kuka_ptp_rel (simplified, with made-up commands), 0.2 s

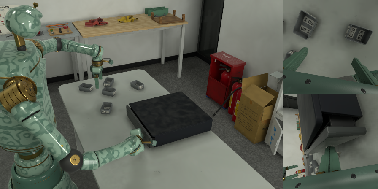R joints 38 29 -41 72 112 -51 14, 576 -113 795, 38 80 -46, 8 -52 -85, 1. L joints 58 69 -58 115 112 -111 61, 416 352 901, -1 0 -100, -29 -96 0, 110. Torso joints 309. Base. Camera 308 -1192 1713, 21 83 -51, 97 -25 0

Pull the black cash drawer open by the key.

R: PTP_REL {A1 -0.08, A2 5.77, A3 -5.96, A4 10.68, A5 -13.10, A6 5.02, A7 11.76}
R: GRIP(0.0)
L: PTP_REL {A1 -0.09, A2 0.05, A3 -0.01, A4 0.11, A5 -0.11, A6 0.11, A7 0.02}
